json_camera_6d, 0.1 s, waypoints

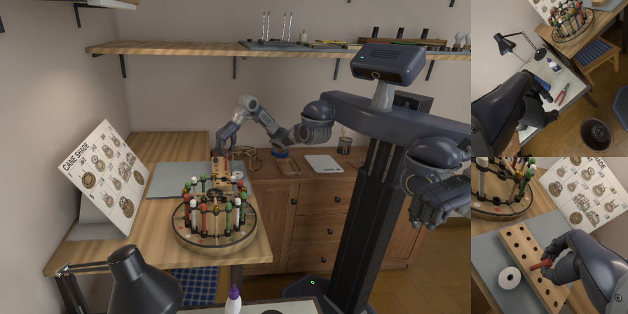R -39 -16 1199, -3 90 44, -84 21 -50, 12, tips 15 32 124, 24 58 125, 6 60 125, -10 40 65, -21 39 59. L 435 155 638, -3 89 45, 100 6 -4, 7, tips 15 -31 125, 15 -62 125, 6 -44 74, -10 -41 66, -21 -39 59. Base. Camera 639, 3 -90 -44
{"right": {"position": [-0.039, -0.016, 1.199], "rotation": [0.538, 0.388, -0.748, -0.842, 0.213, -0.495], "gripper": 0.012, "thumb": [0.015, 0.032, 0.124], "index": [0.024, 0.058, 0.125], "middle": [0.006, 0.060, 0.125], "ring": [-0.010, 0.040, 0.065], "little": [-0.021, 0.039, 0.059]}, "left": {"position": [0.435, 0.155, 0.638], "rotation": [0.065, -0.443, 0.894, 0.997, 0.057, -0.044], "gripper": 0.007, "thumb": [0.015, -0.031, 0.125], "index": [0.015, -0.062, 0.125], "middle": [0.006, -0.044, 0.074], "ring": [-0.010, -0.041, 0.066], "little": [-0.021, -0.039, 0.059]}, "base": [0.000, 0.000, 0.000]}

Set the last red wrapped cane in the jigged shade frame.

{"right": {"position": [-0.039, -0.038, 1.187], "rotation": [0.538, 0.391, -0.747, -0.842, 0.212, -0.495], "gripper": 0.000, "thumb": [0.017, 0.046, 0.121], "index": [0.022, 0.051, 0.123], "middle": [0.006, 0.054, 0.123], "ring": [-0.010, 0.040, 0.061], "little": [-0.020, 0.039, 0.055]}, "left": {"position": [0.435, 0.156, 0.637], "rotation": [0.062, -0.444, 0.894, 0.998, 0.056, -0.041], "gripper": 0.008, "thumb": [0.015, -0.032, 0.125], "index": [0.015, -0.063, 0.125], "middle": [0.006, -0.044, 0.075], "ring": [-0.010, -0.041, 0.066], "little": [-0.021, -0.039, 0.059]}, "base": [0.000, 0.000, 0.001]}
